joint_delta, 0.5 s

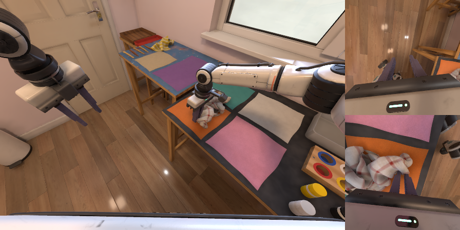R joints 88 19 -108 71 94 -71 9, 544 -116 795, 0 0 -100, -67 74 0, 13. L joints 106 66 -95 121 94 -91 -65, 410 285 977, 13 0 -99, 86 -50 11, 50. Torso joints 341. Base. Camera 146 1 1305, 63 1 -77, 1 -100 0

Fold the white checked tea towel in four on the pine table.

R499499501495503497496493 L500499500499500500500500 B500500500
